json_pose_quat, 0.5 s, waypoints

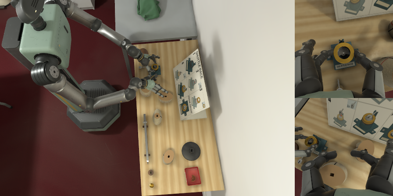R 660 -132 148, 60 32 -73, 48 -88 1, 32, tips 0 -26 129, 23 102 129, 0 23 130, -23 102 130. L 645 39 65, 62 -13 -77, -21 -98 -1, 46, tips 0 33 144, 23 -78 145, 0 -31 146, -23 -78 145. Base. Camera 615 -769 1548, -2 35 -94, 100 -4 -4
{"right": {"position": [0.660, -0.132, 0.148], "rotation": [0.088, -0.901, -0.230, -0.357], "gripper": 0.032, "thumb": [0.000, -0.026, 0.129], "index": [0.023, 0.102, 0.129], "middle": [0.000, 0.023, 0.130], "ring": [-0.023, 0.102, 0.130]}, "left": {"position": [0.645, 0.039, 0.065], "rotation": [0.034, 0.936, -0.102, 0.336], "gripper": 0.046, "thumb": [0.000, 0.033, 0.144], "index": [0.023, -0.078, 0.145], "middle": [0.000, -0.031, 0.146], "ring": [-0.023, -0.078, 0.145]}, "base": [0.000, 0.000, 0.000]}

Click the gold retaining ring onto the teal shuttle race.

{"right": {"position": [0.661, -0.132, 0.148], "gripper": 0.031, "thumb": [0.000, -0.026, 0.128], "index": [0.023, 0.102, 0.130], "middle": [0.000, 0.024, 0.131], "ring": [-0.023, 0.102, 0.129]}, "left": {"position": [0.645, 0.039, 0.063], "rotation": [0.037, 0.934, -0.106, 0.338], "gripper": 0.031, "thumb": [0.000, 0.001, 0.133], "middle": [0.000, 0.017, 0.122]}, "base": [0.000, 0.000, -0.001]}
